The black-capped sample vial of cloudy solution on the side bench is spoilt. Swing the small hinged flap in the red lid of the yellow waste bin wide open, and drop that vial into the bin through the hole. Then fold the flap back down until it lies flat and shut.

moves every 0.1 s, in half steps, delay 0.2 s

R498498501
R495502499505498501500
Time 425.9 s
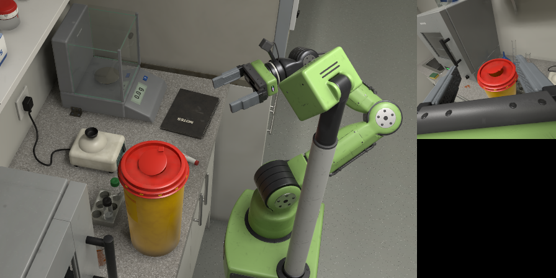C547 R518787549411519458459507591094e623803551

R489506497513494502500
R482510497521490504500
R477514497529488506500
R475518497535486507500
R474518495535484507500
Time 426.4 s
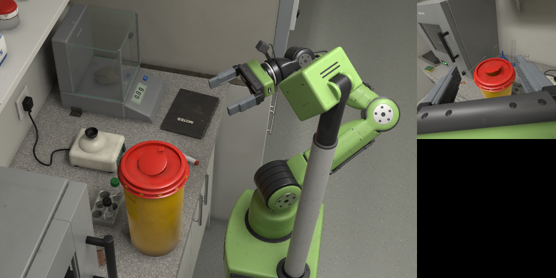C547 R515789548413522456454496589094e622802553

R474516495533482508500
R475516497533482508500
R475518497533482508500
R476518496533482508500
R476516496531482509500
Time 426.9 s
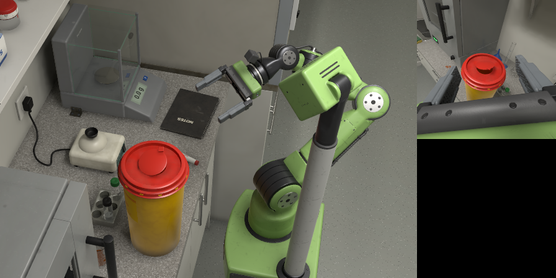C547 R508794547418530451443465574094e615796557

R476516496531482509500
R476514496531482509500
R476514496531482509500
R476516496531480509500
R476516496531478509500
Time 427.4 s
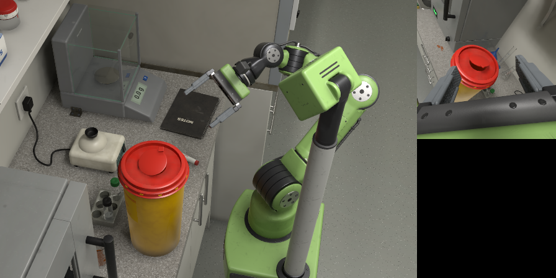C547 R502798546424539447436441549094e607790560

R476514496530478510500
R476514496530478510500
R478514495530478510500
R478514495528478511500
R478514495528478511500
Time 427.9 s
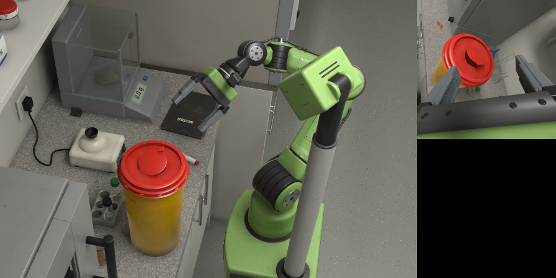C547 R496803545432547445435426517094e598784563

R479514496528478511500
R479514496528476511500
R478514495528476511500
R478512495528476511500
R479512496526476512500
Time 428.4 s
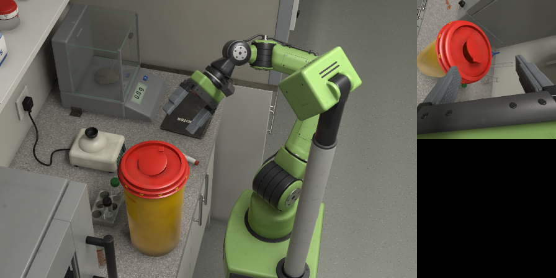C547 R490807544438555444444419483094e589779564

R484510496521480508500
R489508497516484507500
R495504499509490504500
hold
R500498500
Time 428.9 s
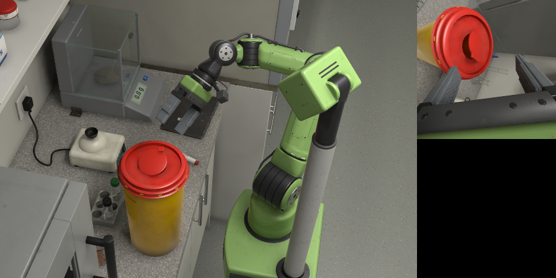C547 R485810543444561444456421457094e581775564

hold
hold
hold
hold
R502496499
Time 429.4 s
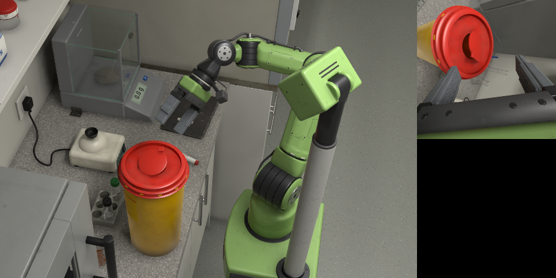C547 R485810543445562444456421457094e580775564

hold
hold
R501500497
R490512487
R476524475501500502500
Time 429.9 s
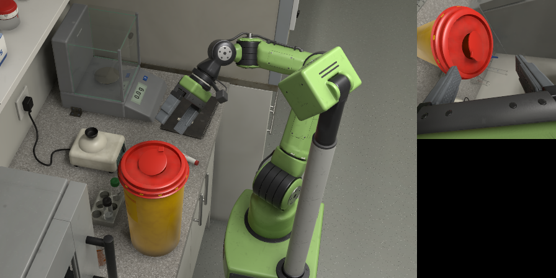C547 R485810543444562444456421457094e580775564

R467532464
R466532462
R470526469500502500500
R477518474
R481512476
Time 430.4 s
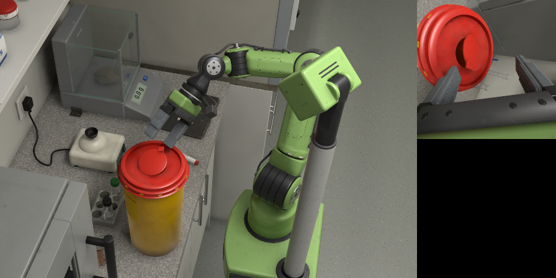C547 R477817535444561444457421456094e574773563

R482506478
R486488480
R490470480
R490458476
R486458469
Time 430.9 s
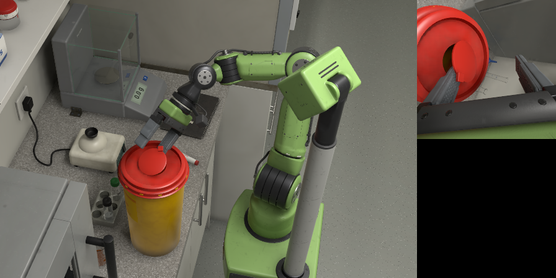C547 R472818529444561445456421457094e569771562

R478464460
R475474454
R477484458
R481490465
R490496480
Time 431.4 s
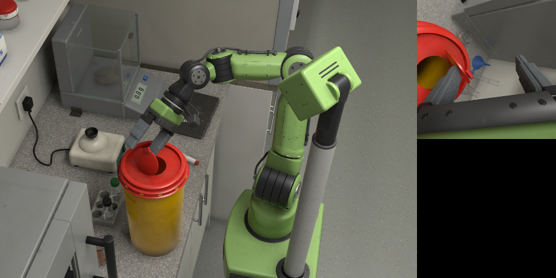C547 R467810520444562445456421457094e564769558

hold
hold
hold
hold
R502498499
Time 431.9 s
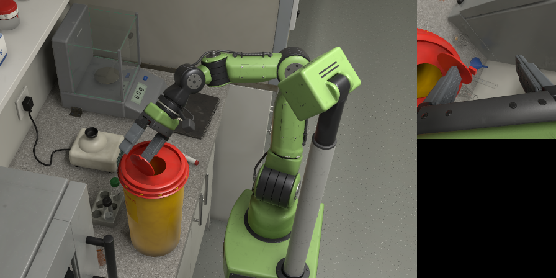C547 R465809516444561445456421457094e561768556

R503492512499500498466
R503484536495504496500
R491482562491508489500
R470488581484514482500
R449500587481518476500
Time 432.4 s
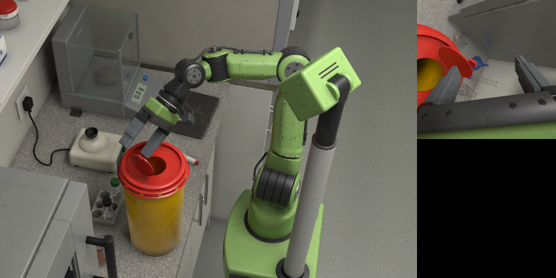C547 R464807521444561444454421459085e562768558

R440514578480520475500
R440526567482520474500
R440536559481520472500
R446544554482520471500
R450554549483522473500
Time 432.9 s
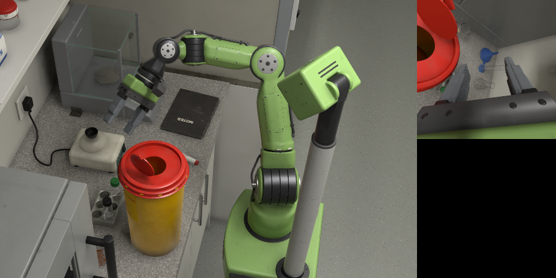C547 R450811541449564442431429482060e547777571

R455564541485522472500
R462576534485520472500
R471590525487518471500
R480602517489518469500
R491608508491516470500
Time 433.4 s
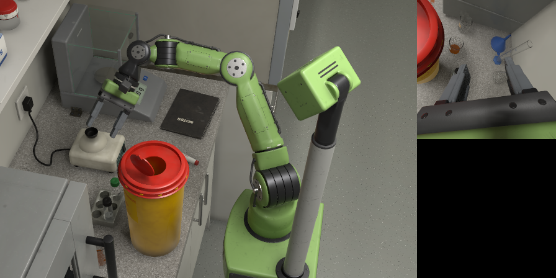C547 R437829553457567440414450506060e529789578

R503608501492514472500
R512610493495514473500
R518610487498514473500
R523608484497514472500e477530505
R525604483497514472500
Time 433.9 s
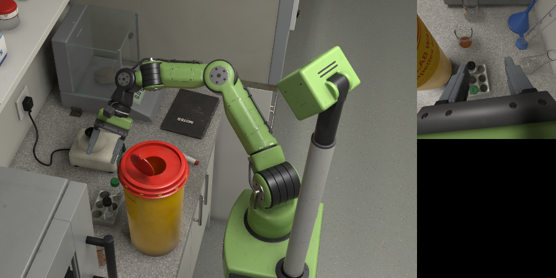C547 R436859554468573440405476522060e519800581

R521588485499514475500
R517562490499512479500
R510534494501508486500
hold
R502500499
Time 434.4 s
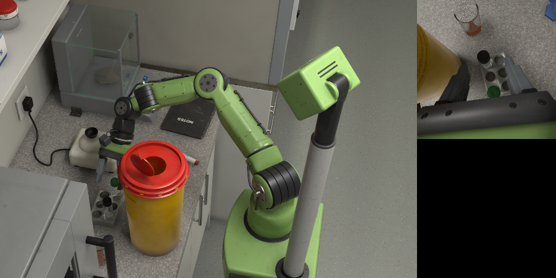C547 R441882550478578441406499533060e513809583

hold
hold
R498512485
R494530471
R493538465
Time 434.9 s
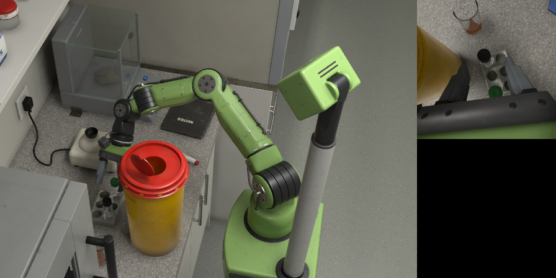C547 R441883550479579442406500534060e512809582

R492536467
R494532471
R497526479
R499514487
hold
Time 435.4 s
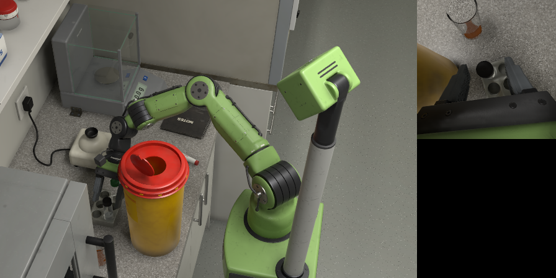C547 R439893541479579442406500534060e508815581

hold
hold
hold
R501498502500498500462
hold
